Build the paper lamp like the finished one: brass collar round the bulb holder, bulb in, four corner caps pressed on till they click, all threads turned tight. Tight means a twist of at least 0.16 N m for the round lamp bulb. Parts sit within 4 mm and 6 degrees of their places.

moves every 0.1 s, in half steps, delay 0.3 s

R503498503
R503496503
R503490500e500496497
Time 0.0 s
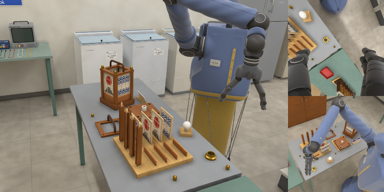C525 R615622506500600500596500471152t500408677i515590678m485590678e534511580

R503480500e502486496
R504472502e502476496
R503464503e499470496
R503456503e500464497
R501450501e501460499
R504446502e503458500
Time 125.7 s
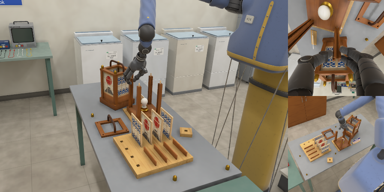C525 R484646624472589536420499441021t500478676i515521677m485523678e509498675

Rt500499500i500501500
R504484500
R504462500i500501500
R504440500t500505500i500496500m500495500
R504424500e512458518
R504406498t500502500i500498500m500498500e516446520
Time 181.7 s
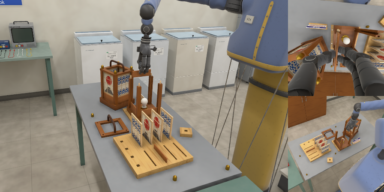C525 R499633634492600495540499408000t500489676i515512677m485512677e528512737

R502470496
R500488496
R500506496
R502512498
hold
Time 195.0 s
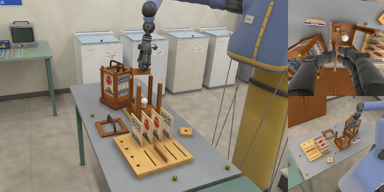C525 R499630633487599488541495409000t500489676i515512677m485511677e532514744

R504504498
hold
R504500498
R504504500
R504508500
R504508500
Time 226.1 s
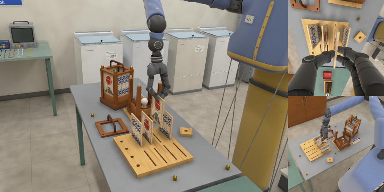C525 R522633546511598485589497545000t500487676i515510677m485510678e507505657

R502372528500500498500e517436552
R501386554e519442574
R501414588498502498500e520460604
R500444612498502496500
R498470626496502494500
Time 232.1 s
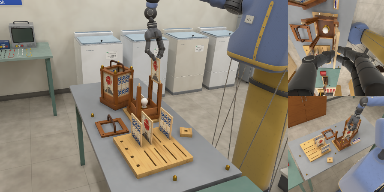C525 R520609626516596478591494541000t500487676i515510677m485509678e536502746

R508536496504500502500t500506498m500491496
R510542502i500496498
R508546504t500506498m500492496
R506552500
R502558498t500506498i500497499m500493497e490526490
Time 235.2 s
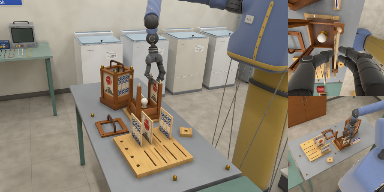C525 R521645622512598487591494540014t500480677i515517678m485517678e523511730

R500396476e506450496
R495416450e491454470
R491470418
R486516392502498498500
R484540384500496500500
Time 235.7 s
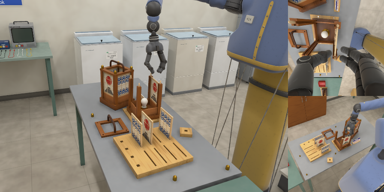C525 R521624621512598486592495540024t500476676i515523678m485522678e526502733

R484544386e454518385
R488544388498498500500e460520389
R488542390498498502500e466526389
R488544390498498502500e472530390
R486544388498498502500e478532388
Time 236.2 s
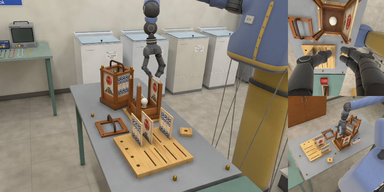C525 R517627594513598487591494541024t500476676i515523678m485522678e515500705

R484544388498498502500e482536392
R484546388498498502500e488536388
R486542390
R488540400498498502500
R489534416
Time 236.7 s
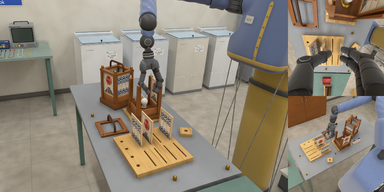C525 R513640565513598488590493544024t500476676i515523678m485522678e507507674

R491532438
R497530468
R498524488
R502512498
hold
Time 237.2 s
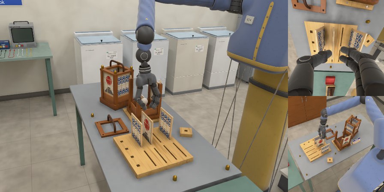C525 R509651541514598488589493545024t500476676i515523678m485522678e507515649

hold
hold
hold
R500520498
R498540498
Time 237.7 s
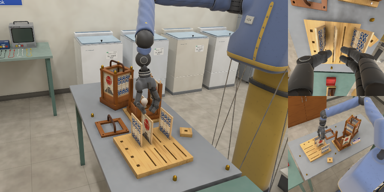C525 R509654539513598487589494545024t500476676i515523678m485522678e507518647

R500548498e498528484
R500536498e500520486
R502520498e498518492
hold
R504496500
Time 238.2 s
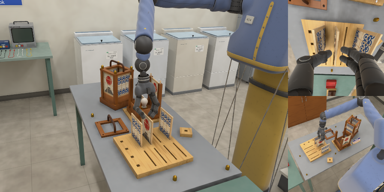C525 R508662539513598487589494545024t500476676i515523678m485522678e507522645

Rt500504500i500496500m500496500
Ri500495500m500495500
Rt500504500m500495500
Rt500504500i500495500m500495500
Rt500504500i500495500m500495500
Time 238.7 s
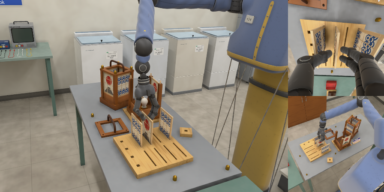C525 R508664539513598487589494545020t500478676i515521678m485520678e507523645

Rt500504500i500495500m500495500
Rt500504500i500495500m500495500
Rt500504500i500495500m500495500
Rt500504500i500495500m500495500
Rt500501500i500499500m500499500
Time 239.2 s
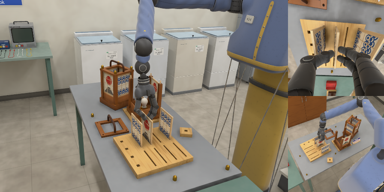C525 R508664539513598487589494545007t500484676i515514678m485513678e507523645

Rt500507496i500495497m500494497
Rt500515493i500490495m500489495
Rt500519491i500486494m500485493
hold
Ri500486494
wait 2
R504476500
R504452500
R502426500
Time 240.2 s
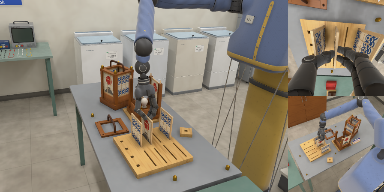C525 R508664539513598487589494545000t500487676i515510678m485510678e507523645

R500406502
R496388510e502436528
R486380522e503426540
R467390545498500498500e505434558
R449406567498502498500
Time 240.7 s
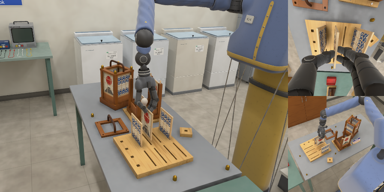C525 R508650539513598486589495545000t500487676i515510678m485510678e507516649

R441418583498502498500
R439422587498502498500
R444422589496502496500
R454424591e516466590
R466422595498502498500e522462594
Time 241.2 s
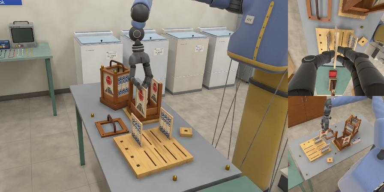C525 R498624553513598484590495544000t500487676i515510678m485510678e508499667

R476420600498502498500e526468596
R490424606498502498500e530478603
R500424606498502498500e536478605
R508424606498502498500e540480603
R512428604498502498500e542488599
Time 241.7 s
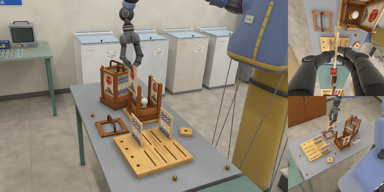C525 R486604578515597480590495542000t500487676i515510678m485510678e514490694

R514446596498502498500e541496589
R513472584
R507514548500500498500
R504550516
R502554498
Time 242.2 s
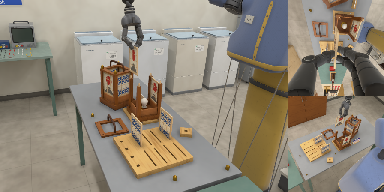C525 R487586606515596477591495540000t500487676i515510678m485510678e525485722

R502538496
R504516498
hold
hold
hold
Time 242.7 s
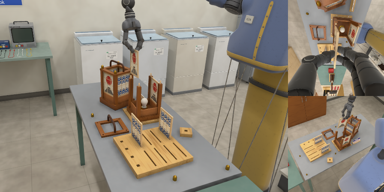C525 R487594612516596477591494540000t500487676i515510678m485510678e526491727

hold
hold
hold
hold
hold
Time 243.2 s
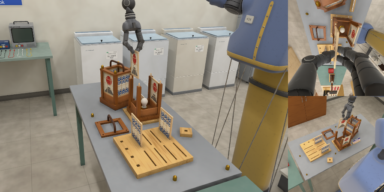C525 R487595613516596476591495540000t500487676i515510678m485510678e526491728

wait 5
R504496498
hold
hold
hold
R504500498
R506504498
R506508498
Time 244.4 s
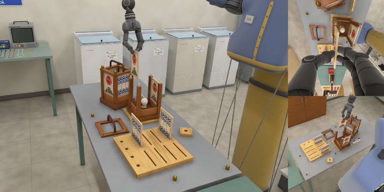C525 R487595613516596477591495540000t500487676i515510678m485510678e526491727

R506508498
R506508498
R506508498e498502498
R504508498
R504508498
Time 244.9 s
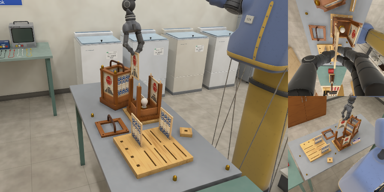C525 R488597612516596477591495540000t500487676i515510678m485510678e526492727

R504508498
R504508500
R504508500
R504508498
R504508498
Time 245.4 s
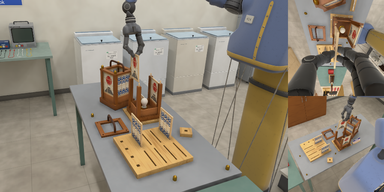C525 R488600612516596477591494540000t500487676i515510678m485510678e525492727

R502508500
R502508502
R504506504
R504506502
R504508500
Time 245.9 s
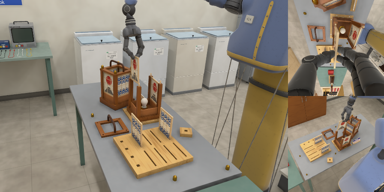C525 R488604613516596477591494540000t500487676i515510678m485510678e525494727

R504508498
R504508498
R504508498
R504508498
R504504498
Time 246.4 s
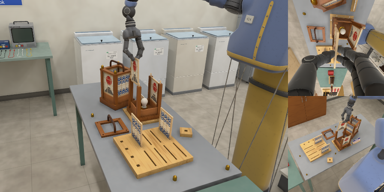C525 R488606613516596477591494540000t500487676i515510678m485510678e525495727

hold
hold
R504504490506500502500t500515493i500488495m500486494
R504514482510500504500t500512495i500490496m500489495
R506520476512500506500t500510496i500492497m500490496e479492450
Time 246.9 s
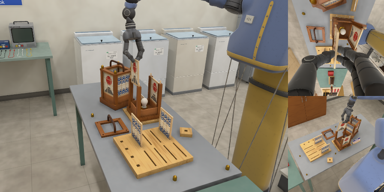C525 R488608613516596477591494540000t500487676i515510678m485510678e524497727

R506524480512500506500t500509496i500493497m500492496e481492454
R506530488510500504500t500508497i500494498m500493497
R508536496t500507497
R508544502t500506497i500495498m500494497
R508546502t500506498
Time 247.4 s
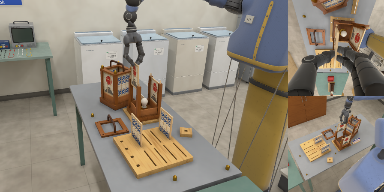C525 R488614609513598485591494540001t500487676i515511678m485510678e520494718

R506552500m500494498
R504558498t500506498e490528488
R502564496i500496498m500495498
R500564498
R500558498
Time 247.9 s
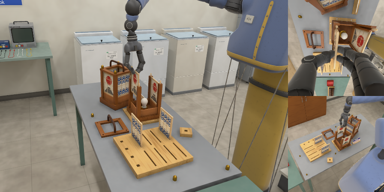C525 R489627609513598486591494540002t500486677i515511678m485510678e518500715

R502548500t500505498
R504534500
R504520500
R504508498
hold
